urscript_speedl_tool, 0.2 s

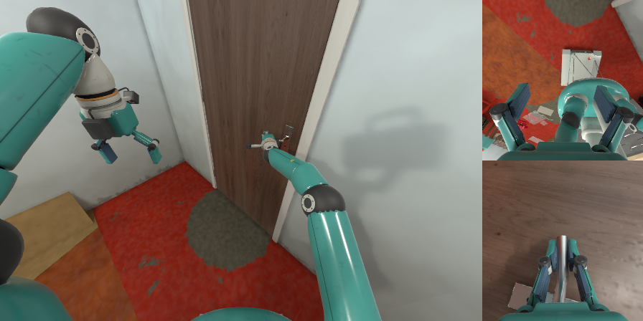R 132 446 720, 4 22 97, -16 -96 22, 15. L -254 253 293, 0 100 0, 100 0 0, 96. Camera 1452, 0 65 76, 100 0 0

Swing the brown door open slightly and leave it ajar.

speedl(in_tool([-0.006, 0.045, -0.005, -0.34, 0.03, 0.36]), a=5) # right
rq_move(254) # right
speedl(in_tool([0.000, 0.000, 0.000, 0.00, 0.00, 0.00]), a=5) # left
rq_move(0) # left
